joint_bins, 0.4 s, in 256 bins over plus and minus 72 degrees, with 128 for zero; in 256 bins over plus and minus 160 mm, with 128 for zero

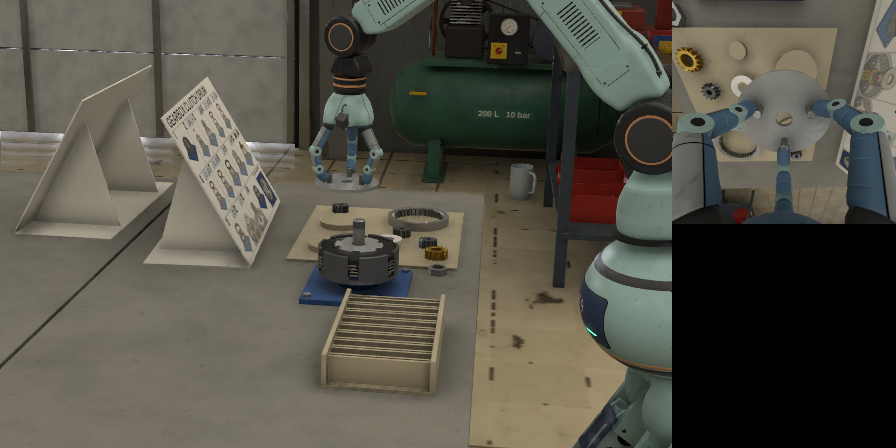R joints 28 27 92 4 53 10, 459 -249 136, 1 -1 -100, 77 -64 2, 73, tips 0 -44 146, 38 22 146, -39 22 147. Torso joints 271. Base. Camera 548 1740 644, -3 -96 -29, -100 3 1

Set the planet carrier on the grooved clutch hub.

108 114 143 125 125 149 104 128 128 128 128 128 128 128 128 128 128 128 128 128
